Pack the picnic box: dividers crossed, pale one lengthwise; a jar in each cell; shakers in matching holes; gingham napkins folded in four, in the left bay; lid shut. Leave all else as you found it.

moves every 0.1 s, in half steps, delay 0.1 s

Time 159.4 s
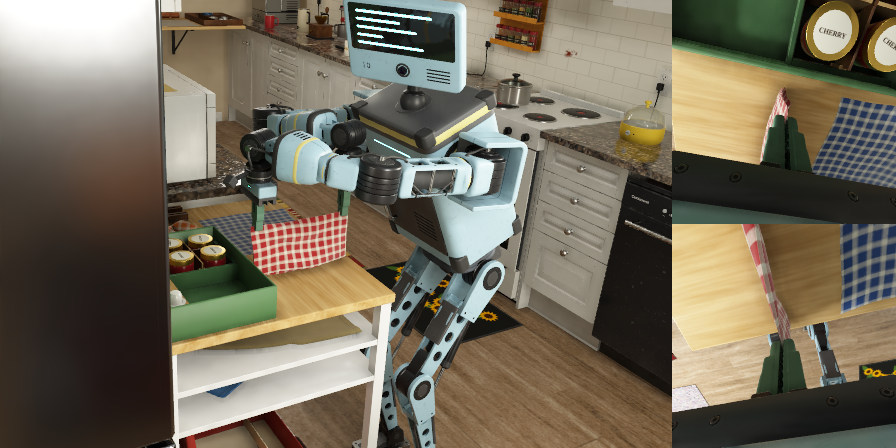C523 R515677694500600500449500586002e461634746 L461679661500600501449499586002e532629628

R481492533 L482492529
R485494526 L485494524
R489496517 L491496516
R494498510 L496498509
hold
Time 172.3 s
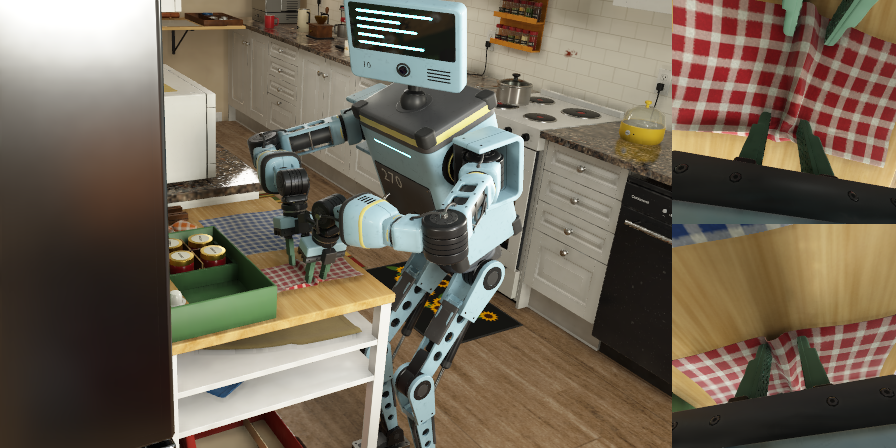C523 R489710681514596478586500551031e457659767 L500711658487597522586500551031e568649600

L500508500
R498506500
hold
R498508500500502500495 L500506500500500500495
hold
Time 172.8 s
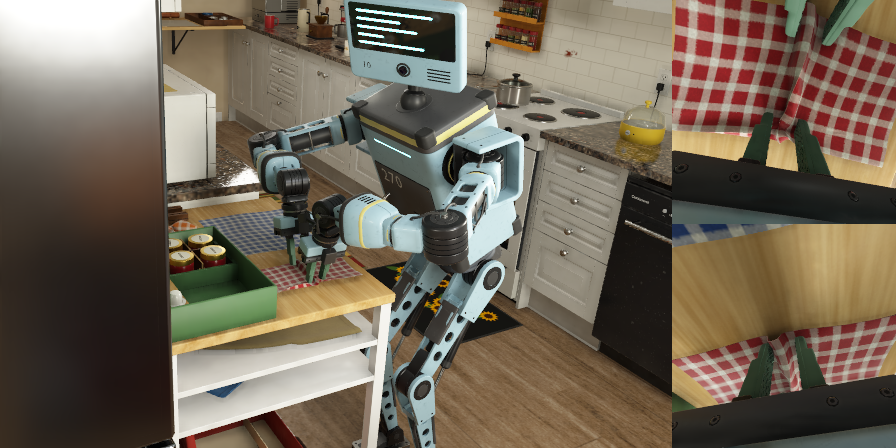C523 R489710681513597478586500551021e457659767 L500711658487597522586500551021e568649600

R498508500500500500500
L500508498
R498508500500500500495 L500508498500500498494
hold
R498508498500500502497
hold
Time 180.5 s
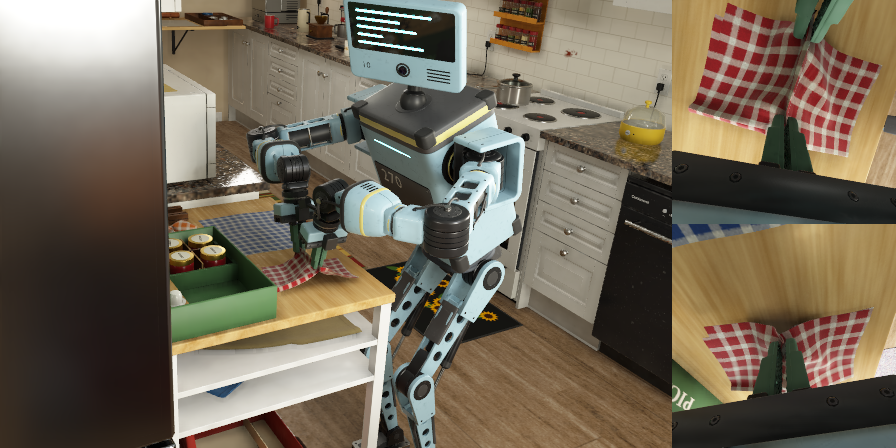C523 R489699681513597478586500551007e456654766 L500700657487597522586500551003e568645599

R500450502 L502452500
R500450500 L502452500
R498452498 L500452498e500470498
R498452500 L500452498
R498452500 L502452500
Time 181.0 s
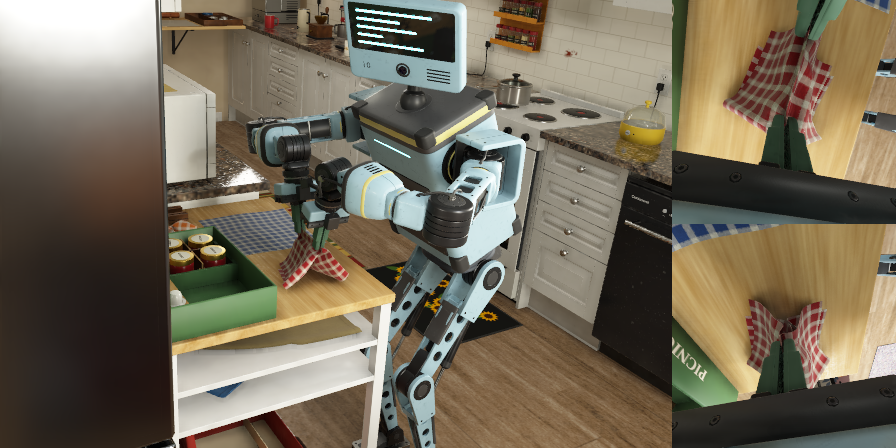C523 R489686681513597478586500551002e455647764 L500686657486597522586500551003e568638599

R500458500 L502458500
R500468500 L500468498
R498480500 L500480498
R498488500 L500488500
hold
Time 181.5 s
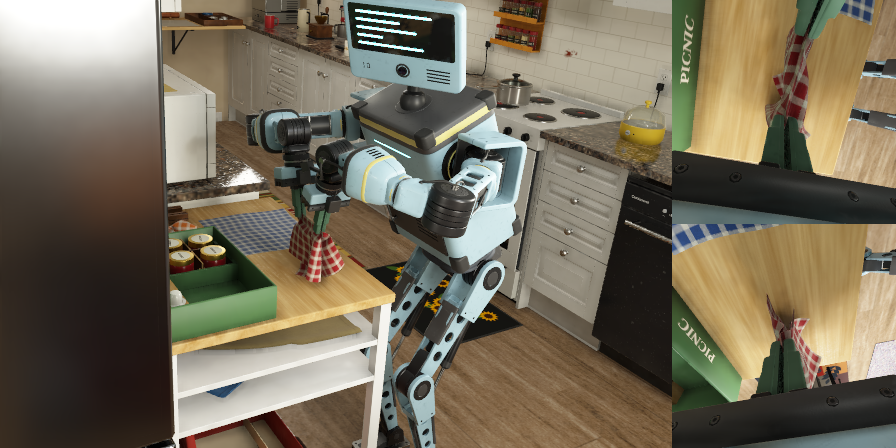C523 R489676681513597478586500551002e455642763 L500676657487597522586500551003e567633599

hold
hold
hold
hold
hold
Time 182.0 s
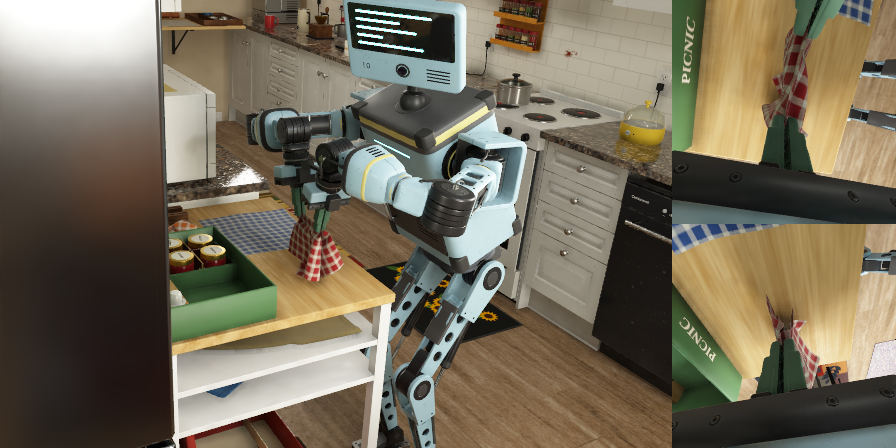C523 R489675681513597478586500551002e455641763 L500675657487597522586500551003e567633599

hold
hold
hold
hold
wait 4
R502496500 L502496498
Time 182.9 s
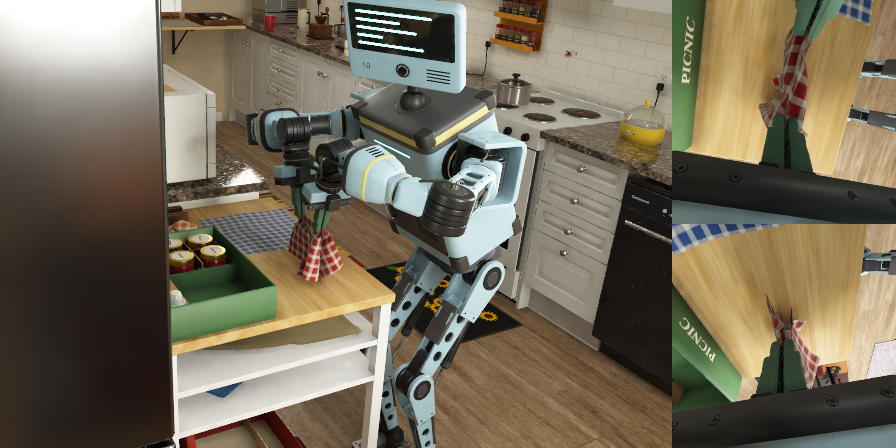C523 R489675681513597478586500551002e455642763 L500675657487597522586500551003e567633599

R503492497 L503492495
R505484493 L505484493
R506476489 L506478490
R509466486 L507470486498498500500
R514462481 L511464483
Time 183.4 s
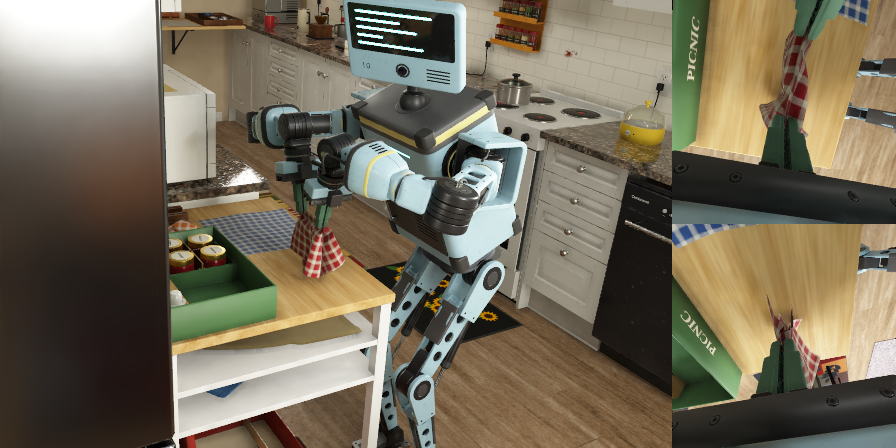C523 R490671679513597478586500551002e455640761 L501671656487597522586500551003e568632598

R517464476 L514464479
R518468471 L516470472
R521476465 L519478467e531488491
R522484462 L521484465e537488490
R524492460 L522490462e537498490
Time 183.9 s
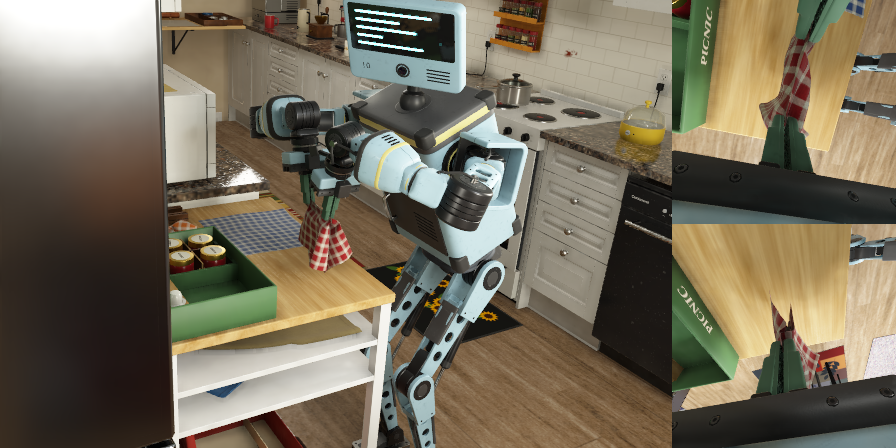C523 R495662671513597478586500551002e458634752 L505663648486597522586501552003e575628597

R524496462 L524494460500500498500e537504490
R521496467 L521496465
R517496474 L515496474
R511498483 L509498484
R506498490 L506500489
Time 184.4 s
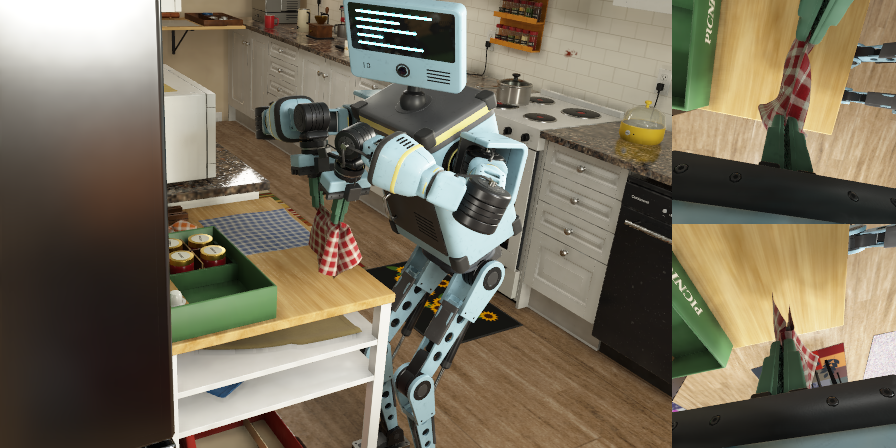C523 R500661662513597478586500551002e463631742 L510662640487597522586500552003e583628594

hold
R500500498
hold
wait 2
R500504500 L500502500
R500506500 L500506500
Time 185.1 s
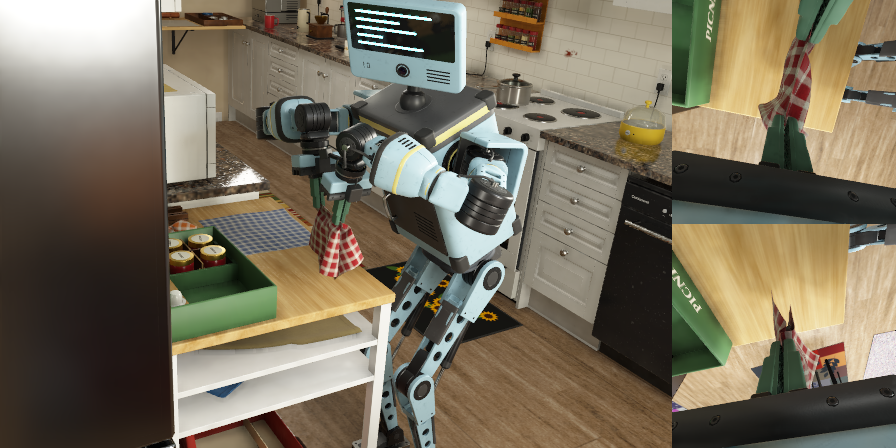C523 R500661661513597478586500551002e464631741 L511662638487597522586500552003e584628594

R500512502 L498512502
R498516502 L498516502500502500500
R498522502 L499522504
R497528505 L497528505
R495530507 L495528507
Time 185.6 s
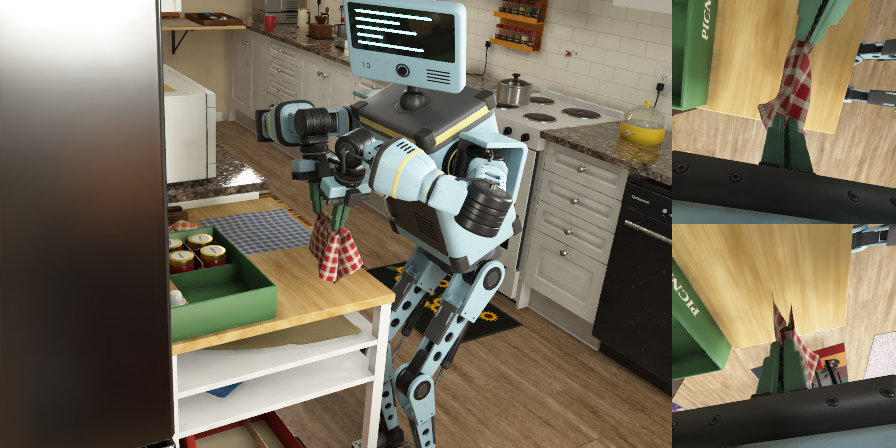C523 R500665661513597478586500551002e464633742 L511665639487597522586500551003e584630594

R494528510498500498500 L494528510502500502500
R492526512 L493526514
R493526514500500500500 L491526514500500500500
R491524514 L491524516
R489524517 L489522517
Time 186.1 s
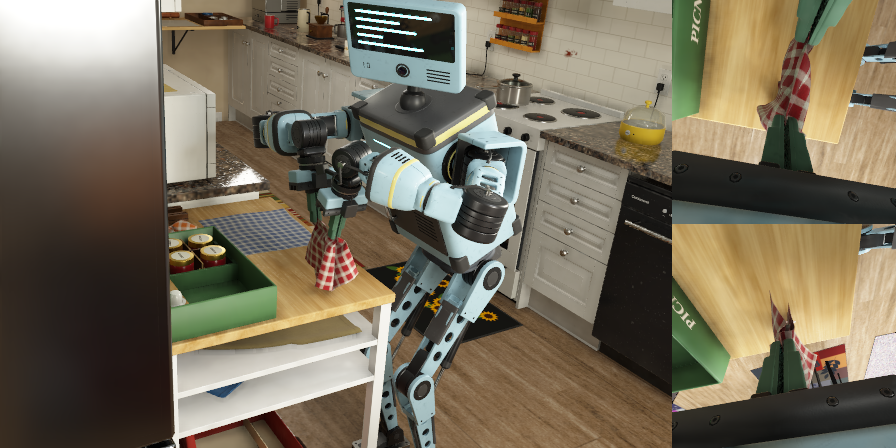C523 R499672664513596477586500551002e461638745 L509673642487597522586500551003e583634594

R490524519 L489522517e486502503
R490522519 L490522519
R490522519 L490522519
R487522517 L489522517
R489522517 L490522519
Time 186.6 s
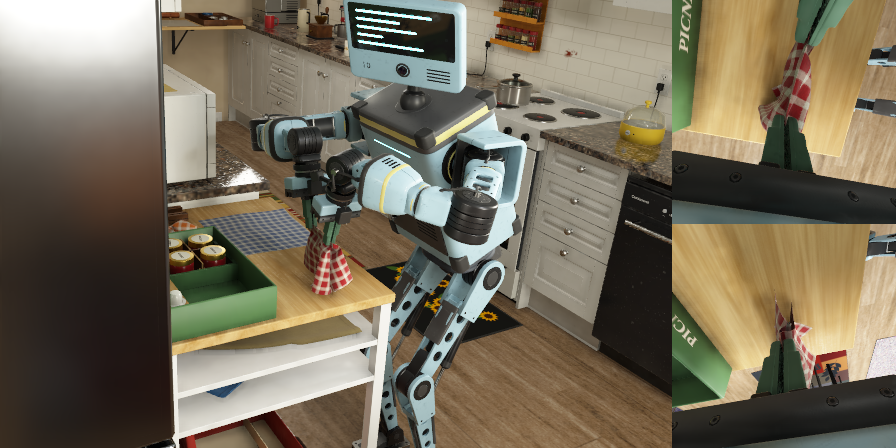C523 R496679669513596477586500551002e459642751 L506679647487597522586500551003e578635595

R489522517 L490522519
R490522519 L490522519
R488522519 L489522517
R488522519 L489520517
R490522519 L488520519
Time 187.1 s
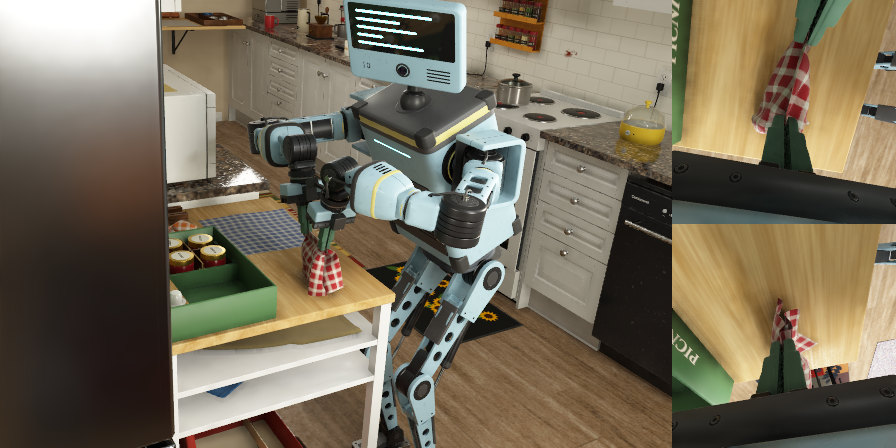C523 R493685674513596477586500551002e457646757 L503685652487597522586500551003e573638596

R490522519 L488520519
R488520519 L488520519
R488518519 L488520521
R486518521 L488518521
R486518521 L488518521
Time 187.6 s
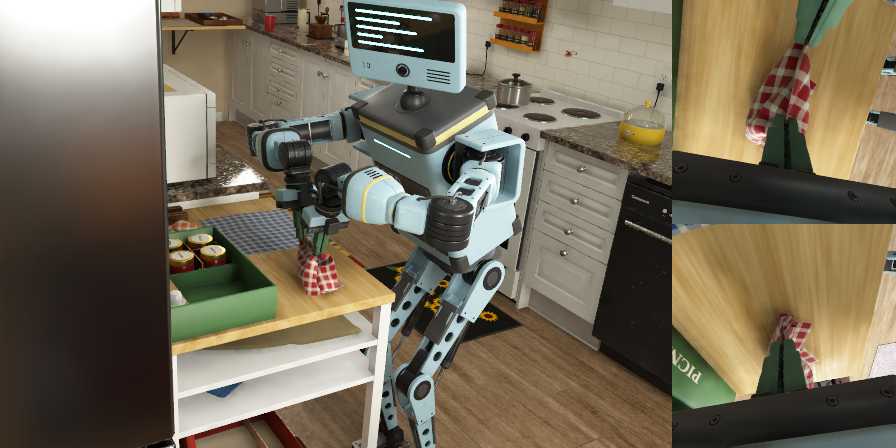C523 R490691679513596477586500551002e456649763 L500691657487597522586500551003e568641599

R486518521e493502526 L486518519
R488518521 L486518521e479502509
R486518521 L488516521
R486516521 L488514521
R486518521 L488518521
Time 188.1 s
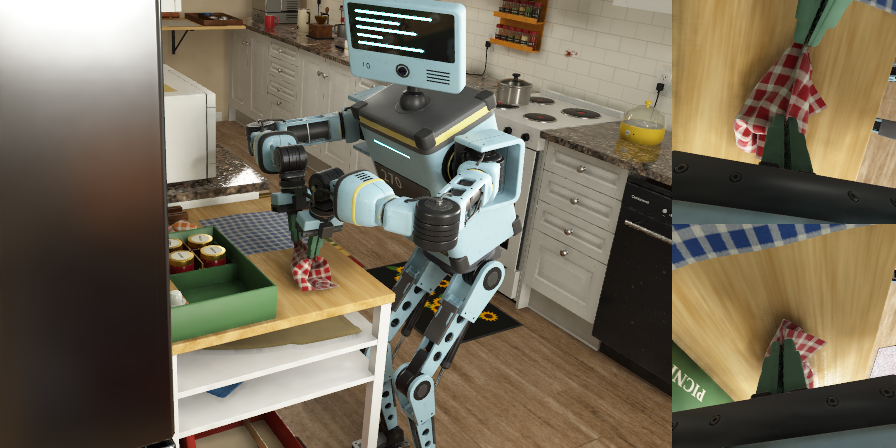C523 R486696685513596477586500551002e454651770 L496696663487597522586500551003e562643601

R488518521 L486518521
R489518523 L486518521
R486518521 L486518521
R486518521 L488518521
R486518521 L489516523
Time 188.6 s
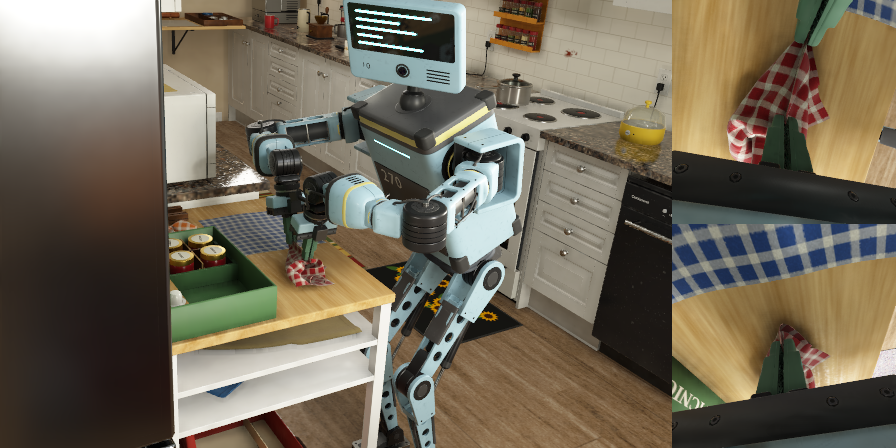C523 R483700691513596477586500551002e454654778 L493701669487597522586500551003e556646605

R488516521 L488516521
R490514519 L489514517
R491512514 L490512512
R494508510 L494508510
R497504505 L497504505
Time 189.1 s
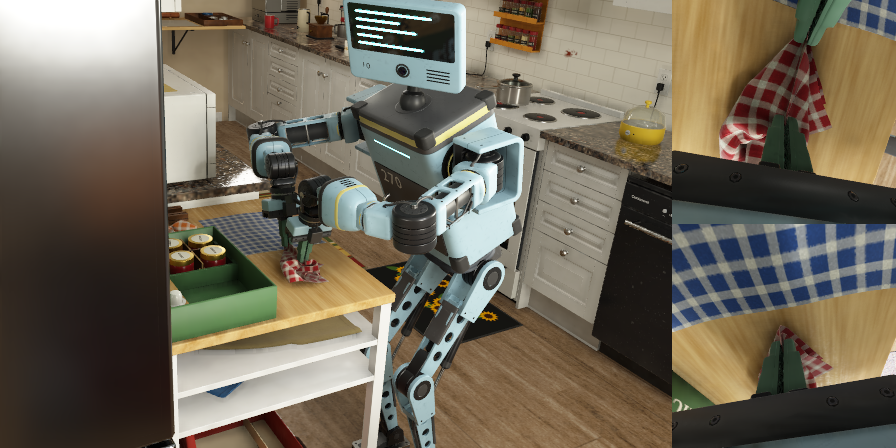C523 R480705696513596477586500551002e454655784 L490705674487597522586500551003e552648609

R498502502
hold
R500500500
hold
R500500500500500500532 L500500500502500500531
hold
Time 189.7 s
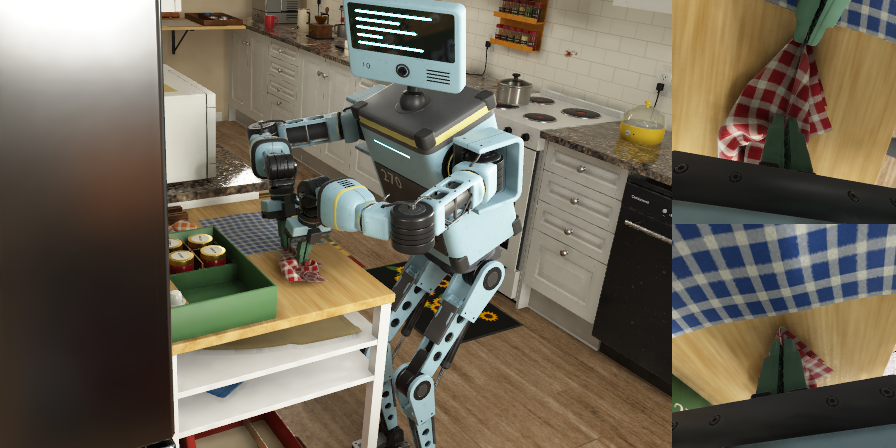C523 R479705697513596477586500551002e454656785 L490706675487597522586500551003e551649609

hold
hold
hold
hold
R500494500 L500494500
R498486502 L502486498
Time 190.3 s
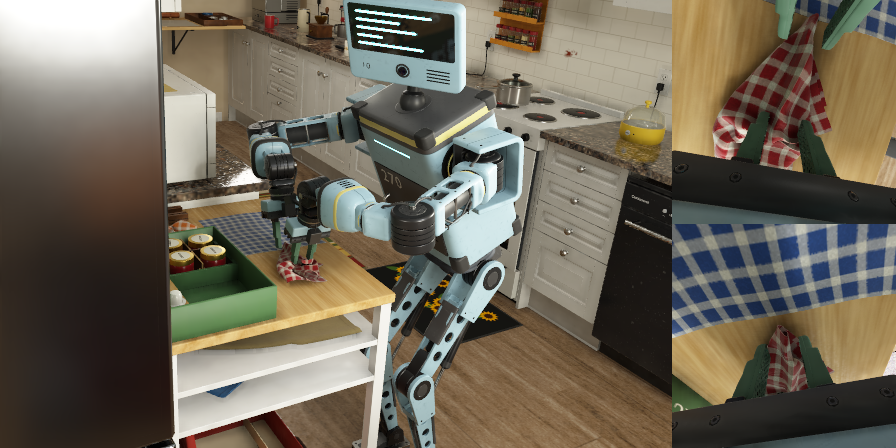C523 R479705697513596477586500551034e454656785 L490706675487597523586500551034e551649609

R497474505 L503476495
R496464509 L507464492498500500500
R497456513 L515454486e515468486
R500452518502498502500 L527450482
R503462522505488503500 L537460480500492500500
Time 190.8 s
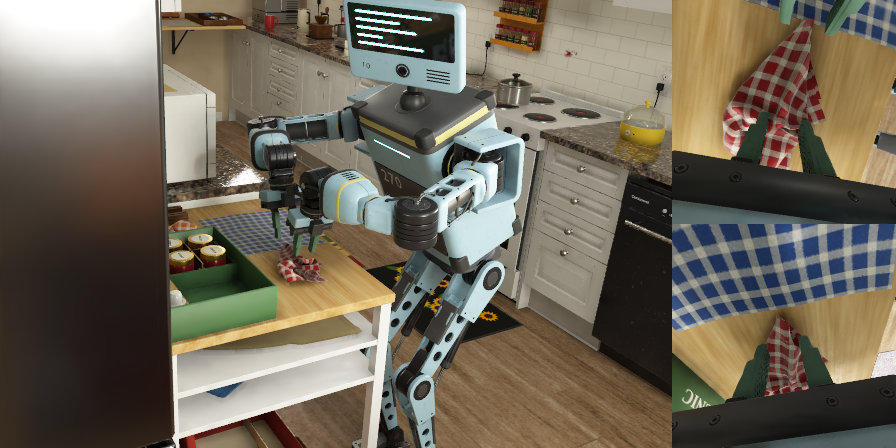C523 R479699698513596477586500551034e454652786 L491699673487597522586500551034e553644607

R508474525507480505500 L542478476498484498500
R510480526507476505500 L550486475497482497500
R508484527505476505500 L558486473497482497500
R510488528507476505500 L561486470497482497500
R512488528508478507500 L561488472497482497500
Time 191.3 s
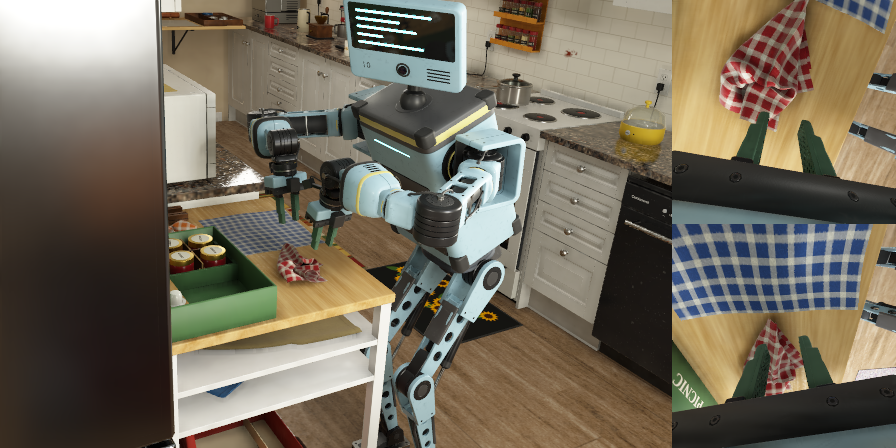C523 R480690705513598484577500563034e453647788 L502691667485597519580500560034e564640600

R509490525505480505500 L552490476498486498500
R506492519505484503500 L539492481498490498500
R505494513502490502500 L526494488498492498500e523488493
R504496507502494502500 L515496493500496498500
hold
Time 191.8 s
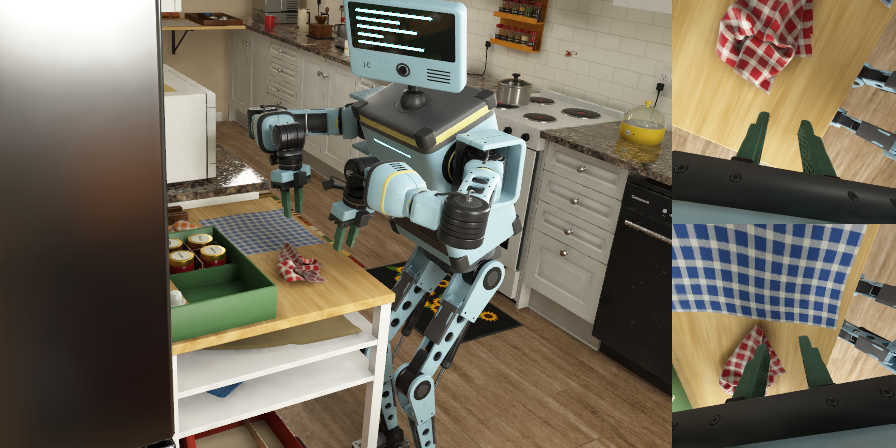C523 R483687712511599490564500577034e453644790 L516688660484598514570501571034e576638596

L502500498
R500500500
hold
hold
R502502498498502500500 L498502500
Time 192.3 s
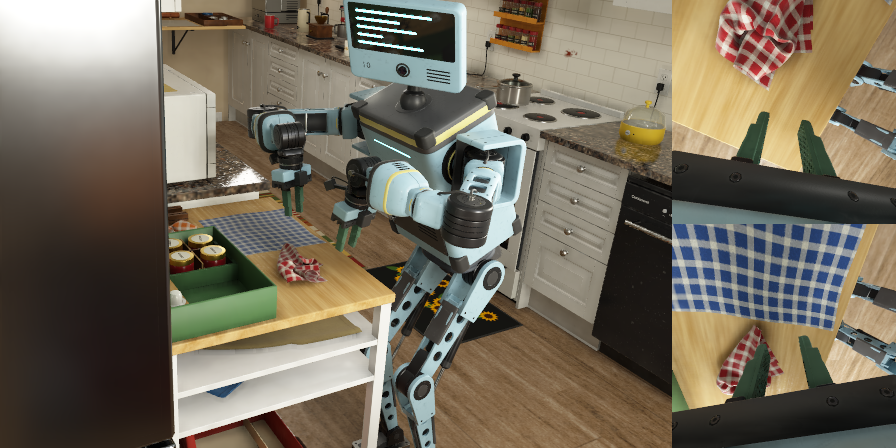C523 R483687712511599491563500578034e453644789 L517687660485598514570500571034e577637595

R505504493498506498497 L496504501502504500500
R511508485497510497500 L492508500502510502500
R516512478495514495496 L489510498505514503494
R522516471491520496500 L487514499507518503500
R525518466490526494496e500512484 L484518500507520505496
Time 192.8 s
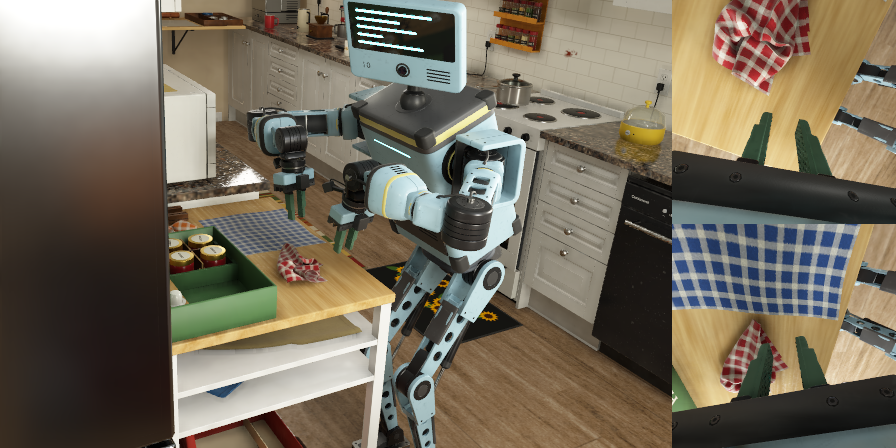C523 R486689708512598487570501571028e453646788 L515689660485597518576499565028e577639595

R527518463490528494500 L482520500507522505500
R526518461489528494496 L481518498507524505495
R528520461489526494500 L481518498507524505500
R527520463490526494495 L482518500507524505496
R525518466490528492500 L484518500509524504500
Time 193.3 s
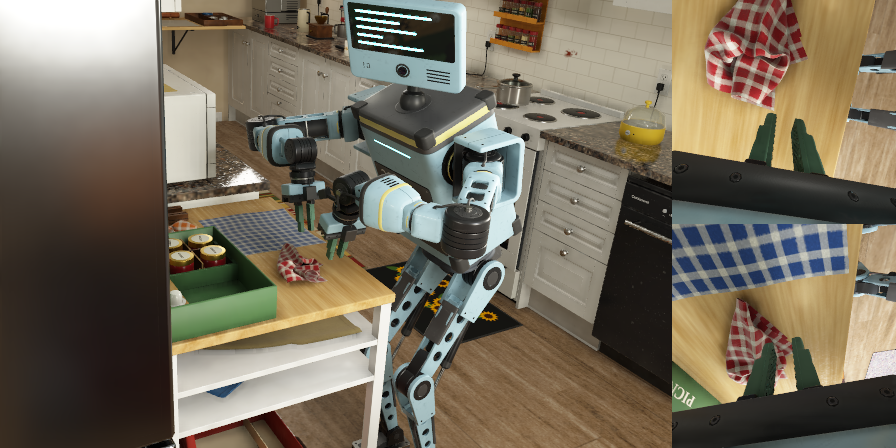C523 R493694698512596475586502551015e453651782 L510695659486595528588499547015e577643595

R523516466488528492496 L485518499509524504495
R520516469489528494500 L488518501507524505500e495510503
R516516472489526494497 L488518503507522505500e493508504
R520524469491520496500 L484524503505518503500
R523534466495514497495 L484532503505512503490
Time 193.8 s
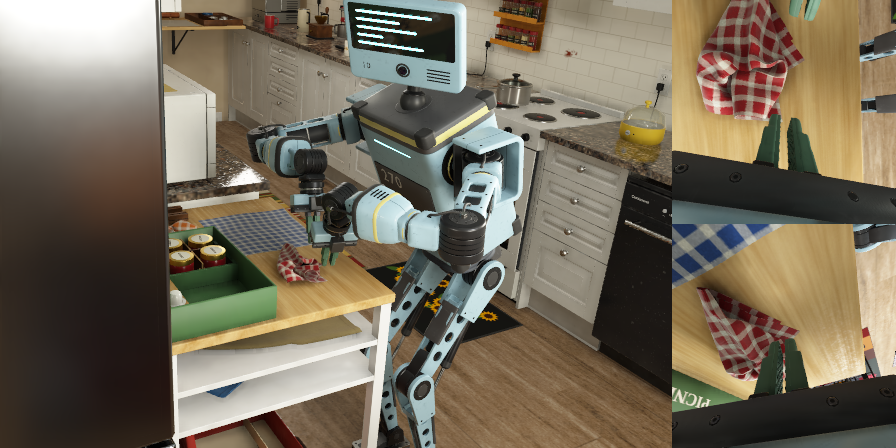C523 R499699689510592462596501527005e455658777 L506700659490592538596499526010e576647596

R516540470498508498500 L487538507502506502500
R509542477 L492540510
R505532487 L496530511
R503520493 L499518506
R501508496 L499508504
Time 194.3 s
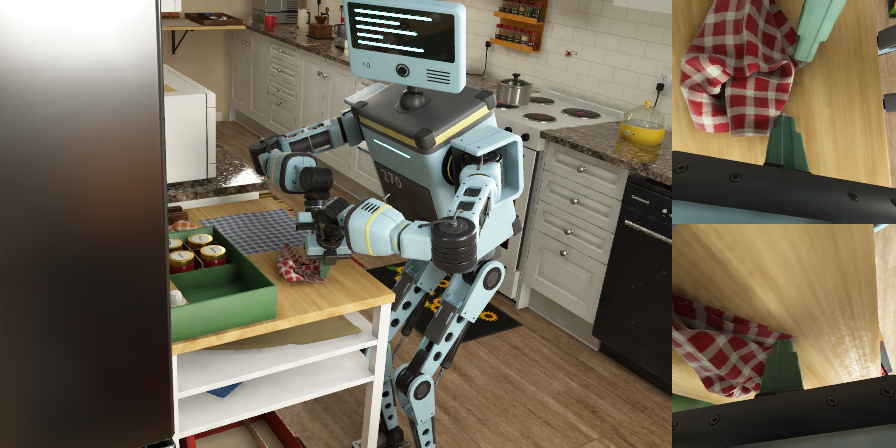C523 R502709683509591460598500522000e458665771 L504709662491592539598500522000e573653598

hold
L500500500
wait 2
R500502500 L500502500
hold
R500502500 L500504502
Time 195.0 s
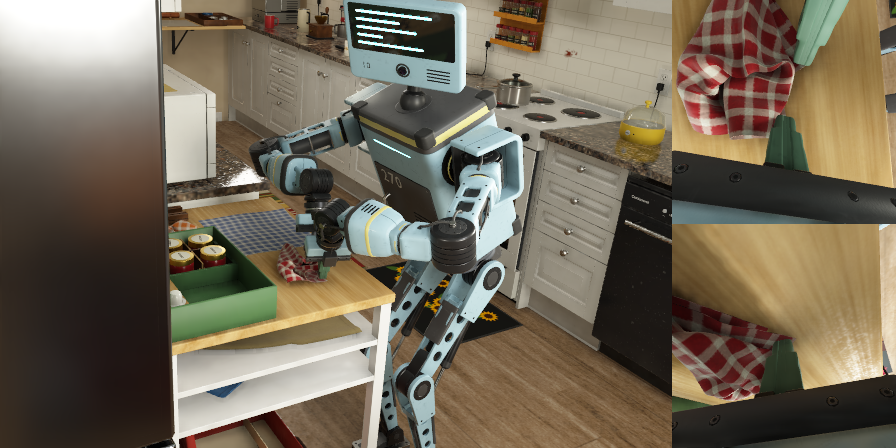C523 R502710682509591460597500522000e458666771 L504710662491592539597500522000e573653598

R500502498
R500504498 L498502502
L498504502
hold
L500504500
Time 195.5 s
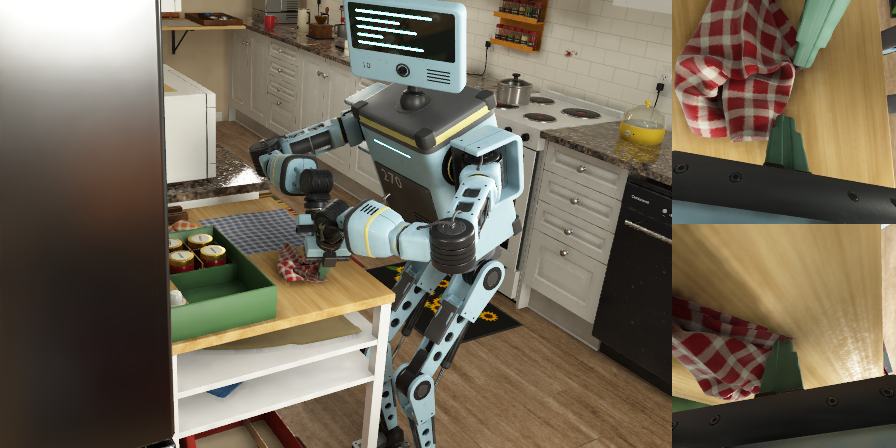C523 R502710682509591460597500522000e458666771 L504710662491592539597500522000e572654599

R500504502 L502504500
R499504504 L506504499
R498504509 L513504495
R497506515 L521506491
R496506519 L526506488
R495508524 L530508487
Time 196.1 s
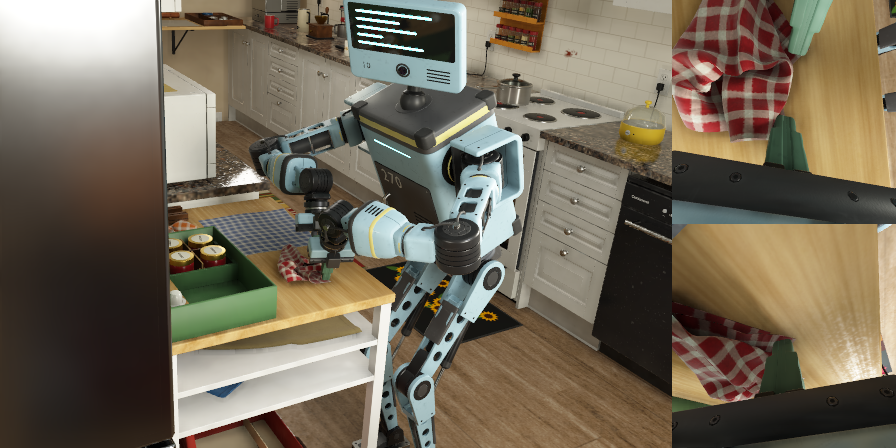C523 R502710684509591460597500522000e458666773 L507710661491592539597500522000e575654598

R495510524 L532510487
R493512526 L534510486
R493512526 L535512484500500498500
R494514528 L535512484
R494514528 L535512484
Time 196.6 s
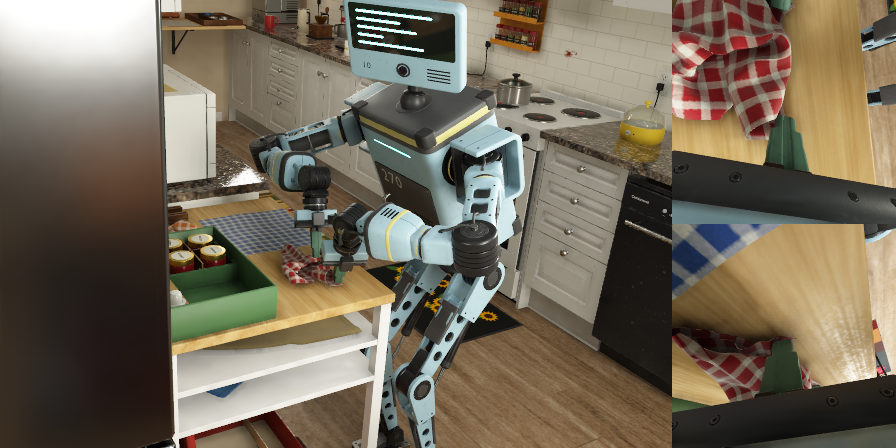C523 R501710690509591459597501522000e458666779 L515710658490591539597501522000e583653595

R494516528 L535512484
R494516528 L535514484
R492516528 L535514484
R493516526 L532514487
R495516522 L526512490
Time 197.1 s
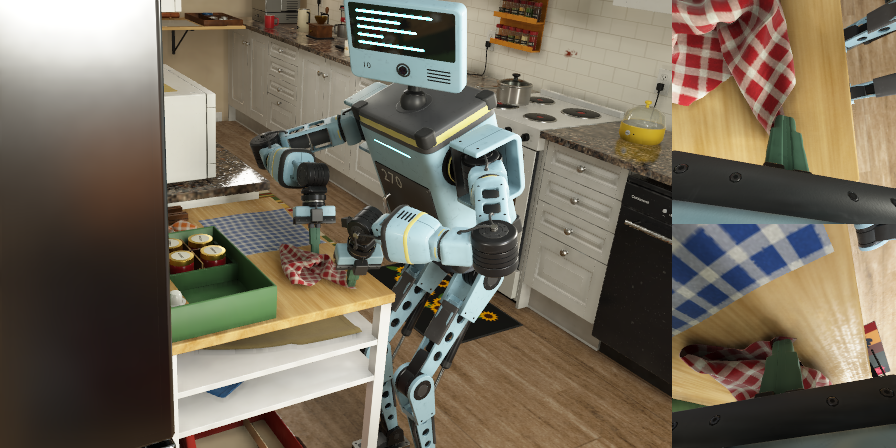C523 R499710697509591458597501522000e457665786 L523710654490591539597501522000e593652594

R497516515 L519512492
R498514511 L513510493
R498514509
hold
hold
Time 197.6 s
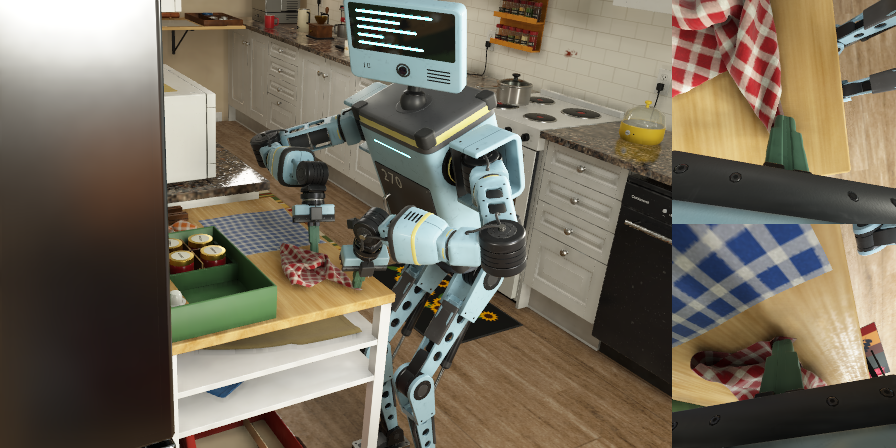C523 R499710699509591459597501522000e457665790 L526710653490591539597501522000e597651593

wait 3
R499512504506502501500 L503508497497498497500
R499508504508504500510 L503502497497496497510
R498500502512506499507 L503494497495492495507
R496492501515508501507 L500486498490486494503
R496490499515510503497 L498486498489480494500
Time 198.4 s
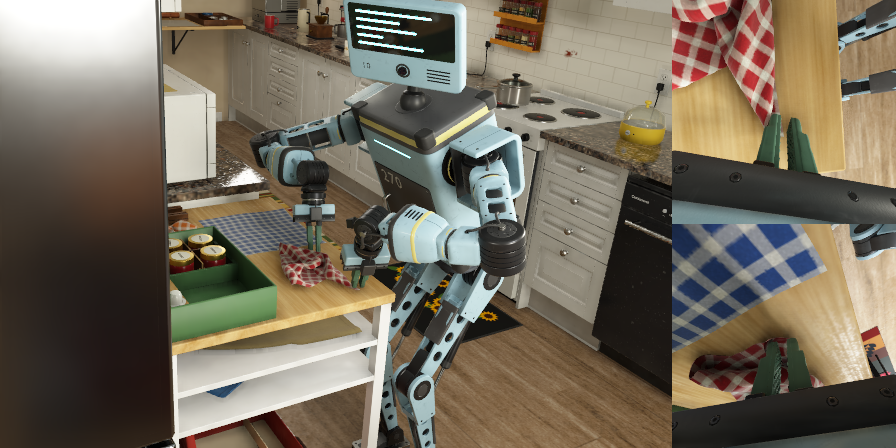C523 R499709700508593464598499519004e457665787 L527709652491593536596499527005e597651593

R498494500515512503506 L500494498488476492505
R497498503515512501500 L500498498488474492500
R497498503515512501506 L497498497486474493506
R496498501515512501500 L495498497486476493500
R496500501515512501504 L498498498488476492505
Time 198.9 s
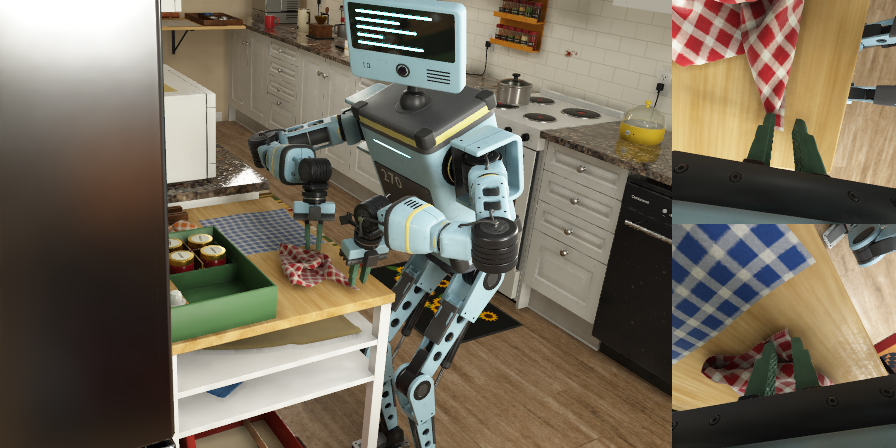C523 R498708700503597475600499509018e456662779 L526708652490597524589498546021e593649593

R496500501515512501500 L500498498488474492500
R496502501515512501505 L500500498488474492506
R498502500515512501500 L498502498488474492500
R498504500515512501500 L498504498488474492500e468494505
R498508498515512501500 L498510500490474490500
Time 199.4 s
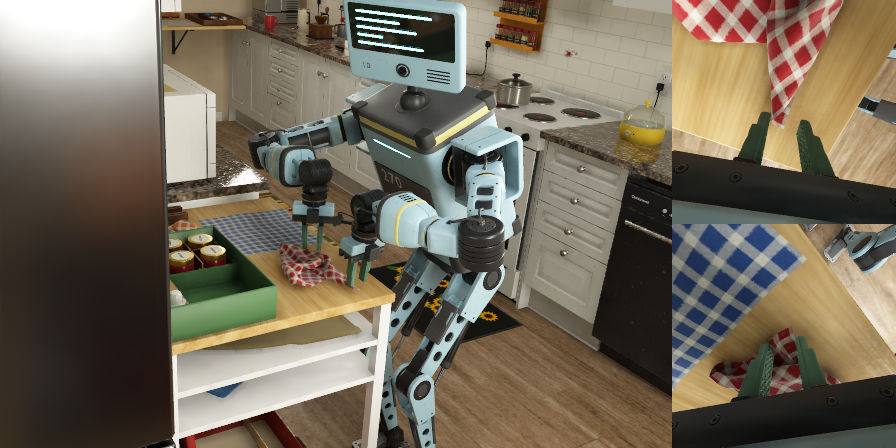C523 R497708700501600490600499496027e456661772 L525707652493599509573499569032e586649594

R498514498512512499500 L498516500492474490500
R498516498510508500500 L498518500492478492500
R498516498508506500500 L498516500494484493500
R500510498506504501500 L500512500497490495500
R500510500504504499500 L500508500498494498500
